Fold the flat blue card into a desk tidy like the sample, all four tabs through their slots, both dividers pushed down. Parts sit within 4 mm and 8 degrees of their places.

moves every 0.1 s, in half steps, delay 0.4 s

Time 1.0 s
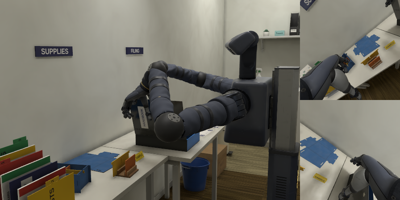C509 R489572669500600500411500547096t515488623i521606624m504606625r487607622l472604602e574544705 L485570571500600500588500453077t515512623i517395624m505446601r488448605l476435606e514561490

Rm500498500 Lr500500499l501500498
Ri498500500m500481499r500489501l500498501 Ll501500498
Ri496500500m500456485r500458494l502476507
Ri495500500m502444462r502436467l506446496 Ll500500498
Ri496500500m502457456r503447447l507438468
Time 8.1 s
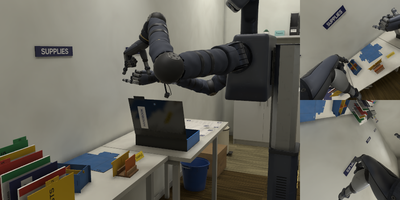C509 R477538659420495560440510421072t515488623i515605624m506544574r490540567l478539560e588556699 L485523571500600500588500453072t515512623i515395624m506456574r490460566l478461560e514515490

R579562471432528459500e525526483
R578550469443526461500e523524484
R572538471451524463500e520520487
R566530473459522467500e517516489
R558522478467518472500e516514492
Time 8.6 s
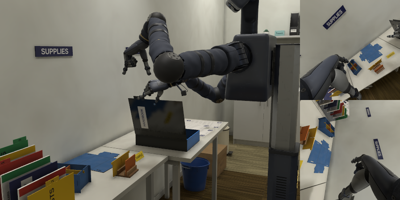C509 R498566656453576545417478449072t515488623i515605624m506544574r490540567l478539560e597566695 L485523571500600500588500453072t515512623i515395624m506456574r490460566l478461560e514515490

R548518482474514476500e513512494
R539512486481512479500e508508494
R529508490487508484500e507504496
R517504493492504491500
R508502497
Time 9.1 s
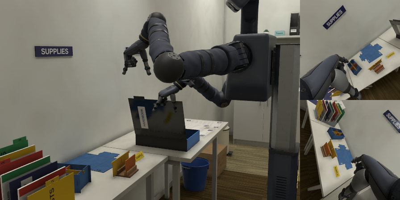C509 R518577648485598514404489475072t515488623i515605624m506544574r490540567l478539560e603572691 L485523571500600500588500453072t515512623i515395624m506456574r490460566l478461560e514514490

hold
R500500500500500500500
hold
Lt500499500i500503501
L504504502500504500500t500491502i500514502
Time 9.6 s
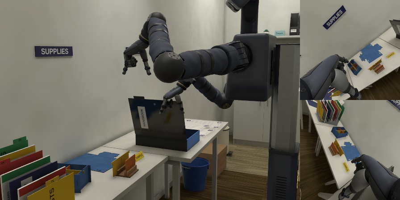C509 R526580644500600500401500483072t515488623i515605624m506544574r490540567l478539560e605573690 L485523571500600500588500453072t515512623i515395624m506456574r490460566l478461560e514514490

L509508506500512500500t500489501i500516499
L514514510500520500500t500486500i500514496
L516520513500526500500t500488495i500511487
L519524518500530500500t500489490i501512484
L522528519500534500500t501488483i501510487
L524528518500536500500t501489486i501509494
L525528519502536499500t501489491i500503498
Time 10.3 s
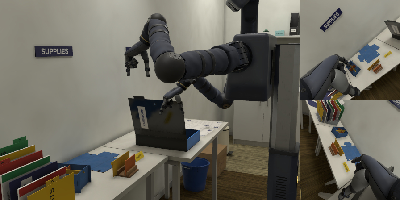C509 R526580644500600500401500484072t515488623i515605624m506544574r490540567l478539560e605573690 L487525572500600500584500446052t515501624i515411624m506456574r490460566l478461560e515515488

L523528521502536499500t499496497i500503500
L522528519500536500500t500496499
L522528519500538500500i501504499m500500499r500500499l501500499
L523530521500538500500i500501500m500500501
L523530521502536499500t500498500i501504499m500500499
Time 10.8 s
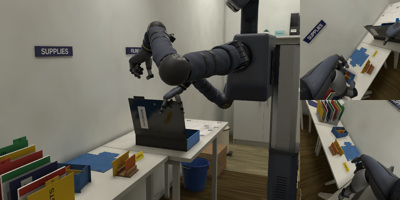C509 R526580644500600500401500483072t515488623i515605624m506544574r490540567l478539560e605573690 L493532577500600500563500422026t517483607i517427608m506456574r490460566l478461560e518516485

L525528519502536499500t500493498i501507498m500500497r500500497l500500498
L524528518500536500500t500499500i500499500m501500500r500500501l500500501
L522528519500536500500t500501500m500500501r500500501l500500501
L523528521500536500500
L523530521500536500500t500502501
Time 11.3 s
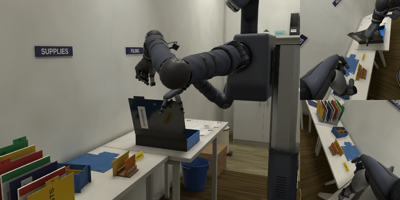C509 R526580644500600500401500483072t515488623i515605624m506544574r490540567l478539560e605573690 L498539582500600500535500406021t517479606i517429607m506457574r490460566l479461559e518519486

L522528519500534500500
L520524516500530500500
L516520513500526500500
L512516511500520500500
L507508507500512500500
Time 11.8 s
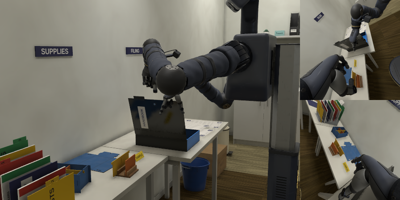C509 R526580644500600500401500484072t515488623i515605624m506544574r490540567l478539560e605573690 L505548588500600500498500400020t516478606i517429607m506456574r490460566l479461560e515525490

L504502502
hold
hold
hold
Re499514481
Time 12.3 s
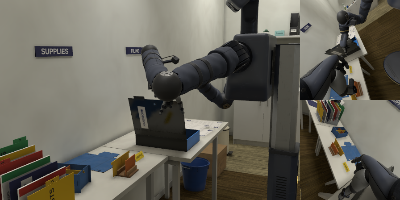C509 R526580644500600500401500484072t515488623i515605624m506544574r490540567l478539560e605573690 L509553591500600500476500403020t516478607i517429607m506456574r490460566l479461560e513529495

Re503534450
Re504544427
R501498497e502542417
Re500538413
R500500500e499532412
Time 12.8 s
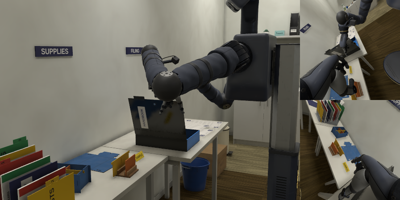C509 R526580645500600500401500483072t515488623i515605624m506544574r490540567l478539560e605574689 L509553591500600500476500403020t516478607i517429607m506456574r490460566l479461560e513529495

Re498526410
Re497516423
hold
hold
R501500502
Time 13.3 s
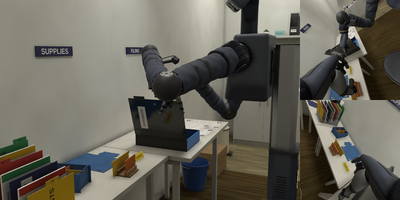C509 R526580644500600500401500483072t515488623i515605624m506544574r490540567l478539560e606585667 L509553591500600500476500403020t516478607i517429607m506456574r490460566l479461560e513529495

hold
hold
B500500502
L500500500 B500500507
B500500515
